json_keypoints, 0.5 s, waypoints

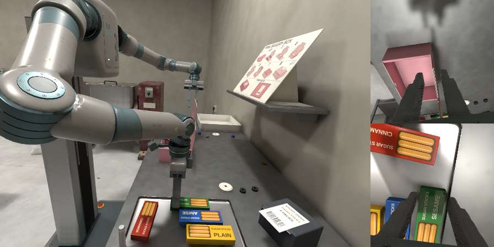R 442 -379 42, 0 0 -100, 5 100 0, 56. L 543 238 248, -4 -42 -91, 100 -6 -2, 30. Base. Camera 418 -889 461, 7 96 -28, 100 -6 6
{"right": {"points": [442.5, -379.1, 161.9, 440.1, -416.8, 41.9, 444.1, -341.0, 42.0]}, "left": {"points": [548.3, 287.9, 356.9, 568.2, 236.0, 247.6, 518.1, 239.0, 248.6]}, "base": [0.0, 0.0, 0.000]}

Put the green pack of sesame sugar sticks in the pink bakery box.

{"right": {"points": [442.1, -379.0, 143.0, 440.0, -416.9, 23.0, 444.0, -341.1, 23.0]}, "left": {"points": [548.4, 287.7, 357.0, 568.3, 235.9, 247.7, 518.1, 238.9, 248.6]}}
